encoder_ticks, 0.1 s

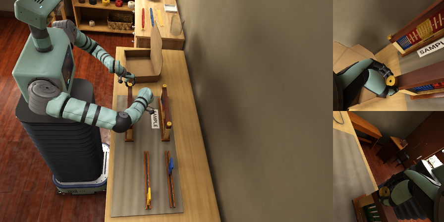R joints 73 27 -87 80 146 -124 -97, 365 -102 983, -1 0 -100, -89 -45 1, 23, tips 12 21 105, 20 57 105, 6 56 106. L joints 17 39 -42 128 50 -129 125, 364 205 981, 0 0 -100, -89 -45 0, 23, tips 12 -20 105, 20 -56 105, 6 -56 106. Torso joints 403. Base. Camera 353 -841 2058, 17 60 -78, 99 -9 14
2875,2361,1062,2958,3710,639,941,23,12,21,105,20,57,105,6,56,106,2243,2495,1568,3506,2619,584,3472,23,12,-20,105,20,-56,105,6,-56,106,403,0,0,2048

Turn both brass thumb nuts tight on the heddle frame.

2862,2384,1076,2952,3719,697,994,5,15,40,99,19,49,103,5,48,102,2265,2581,1534,3527,2591,752,3336,5,15,-42,98,19,-49,103,5,-46,101,403,0,0,2048
